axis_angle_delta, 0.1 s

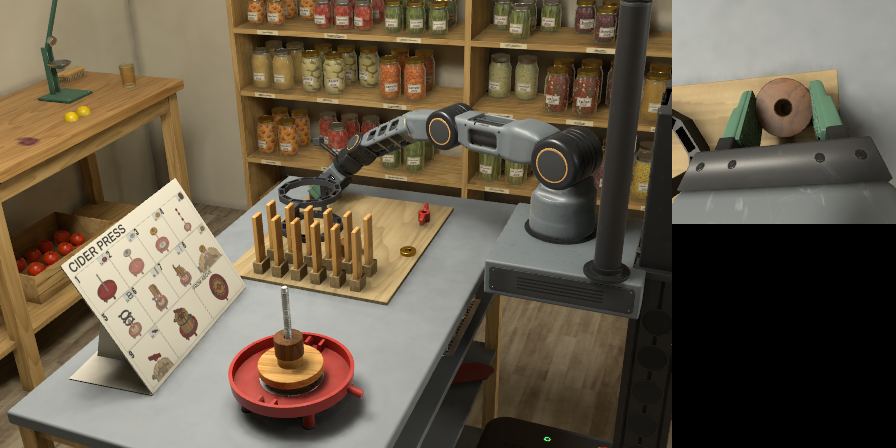R 772 -231 41, 72 6 -69, 7 -100 0, 51. Base. Camera -196 1665 971, 39 -81 -44, -91 -41 -5

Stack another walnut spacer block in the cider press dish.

position: 0.0 0.0 0.3; rotation: -0.30 -0.37 -0.88 0.1; gripper: 4.6
